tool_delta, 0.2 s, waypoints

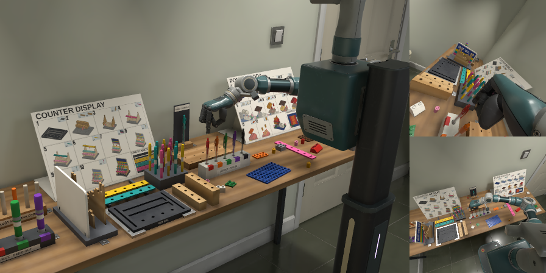R 35 605 1588, -27 94 -23, -85 -34 -41, 0, tips 21 45 80, 17 48 125, 6 44 74, -10 40 66, -22 39 60. Base. Camera 785, 1 37 93, 100 -4 0

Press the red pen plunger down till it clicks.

R501498507500499500500t500500500i500500500m500500500r500500500l500500500 B500500500
